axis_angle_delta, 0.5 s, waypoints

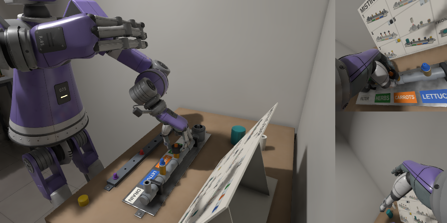R 415 -106 1316, 4 97 -24, 95 4 30, 96, tips 15 -12 123, 21 106 124, 4 106 125, -13 107 122. L 421 118 938, 1 0 -100, -95 -32 -1, 29, tips 15 -22 124, 24 -66 125, 6 -66 125, -10 -40 66. Base. Camera 712 -427 1356, -46 78 -42, 87 49 -4

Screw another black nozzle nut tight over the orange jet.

right position: 0.0 0.0 0.0
left position: -0.1 0.0 -0.1; rotation: 0.01 0.01 -1.00 26.6; gripper: 1.0; thumb: 0.1 -1.7 -0.4; index: -0.2 0.8 -0.2; middle: 0.0 0.8 -0.3; ring: 0.0 0.0 -0.3
base: 0.0 0.0 0.0
